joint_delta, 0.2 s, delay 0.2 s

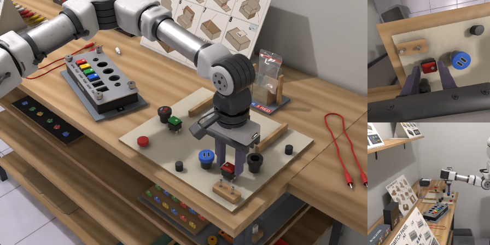R joints -3 100 96 101 82 83 -98, 586 -376 51, 0 1 -100, 0 100 1, 37. Torso joints 632. Base. Camera -36 -823 736, 59 54 -60, 66 -75 -4

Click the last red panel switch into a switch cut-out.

R500500500500500500500463 B500500500
